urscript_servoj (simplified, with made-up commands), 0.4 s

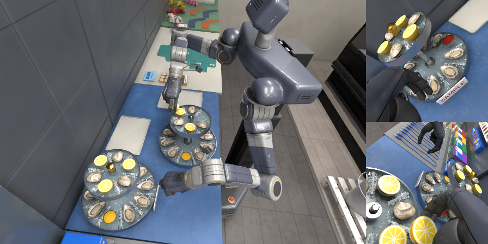R joints 34 89 -78 114 88 -65 8, 370 12 269, 1 0 -100, 29 96 0, 40, tips 15 18 124, 24 73 125, 6 74 125, -10 42 56, -22 42 51. L joints 94 47 -62 109 67 -90 -23, 394 389 187, 0 0 -100, -94 34 0, 43, tips 14 -18 124, 24 -76 125, 6 -76 126, -10 -40 66, -21 -39 59. Torso joints 611. Base. Camera 442 713 910, -12 -67 -73, -99 10 6
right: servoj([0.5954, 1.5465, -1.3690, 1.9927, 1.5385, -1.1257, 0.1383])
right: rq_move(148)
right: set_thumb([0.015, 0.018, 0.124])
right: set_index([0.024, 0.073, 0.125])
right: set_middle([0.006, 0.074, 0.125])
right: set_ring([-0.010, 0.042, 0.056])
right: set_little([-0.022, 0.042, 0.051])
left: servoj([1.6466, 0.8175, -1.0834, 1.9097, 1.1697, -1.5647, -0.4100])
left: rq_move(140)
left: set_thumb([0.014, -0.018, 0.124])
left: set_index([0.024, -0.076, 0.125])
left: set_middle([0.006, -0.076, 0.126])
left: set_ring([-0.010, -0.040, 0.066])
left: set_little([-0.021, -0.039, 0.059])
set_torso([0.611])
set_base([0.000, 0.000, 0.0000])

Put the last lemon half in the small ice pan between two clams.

right: servoj([0.5495, 1.5140, -1.3059, 2.1327, 1.7322, -1.1851, -0.1034])
right: rq_move(186)
right: set_thumb([0.015, 0.028, 0.123])
right: set_index([0.024, 0.068, 0.125])
right: set_middle([0.006, 0.068, 0.124])
left: set_thumb([0.015, -0.019, 0.124])
left: set_index([0.023, -0.076, 0.125])
set_base([0.000, 0.000, 0.0002])
